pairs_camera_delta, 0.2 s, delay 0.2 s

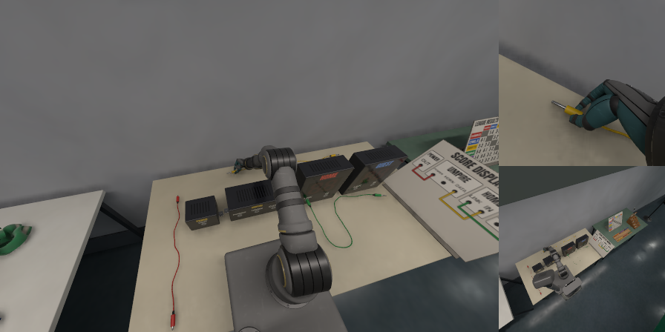R -81 27 963, -45 67 58, -26 -73 63, 4, tips 13 26 104, 13 48 105, 5 37 55. Base. Head -14 49. Camera 758, 0 -65 -76

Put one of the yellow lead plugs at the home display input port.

position x=-13 y=-5 z=+4 rotation rx=+0.3 ry=-0.1 rz=+0.0 grip=-4 thumb thumb_x=+0 thumb_y=+6 thumb_z=-2 index index_x=+0 index_y=-6 index_z=-2 middle middle_x=+0 middle_y=-1 middle_z=+1 | base forward=+0 left=+0 turn_left=+0.0 | head pan=+0.1 tilt=+0.0
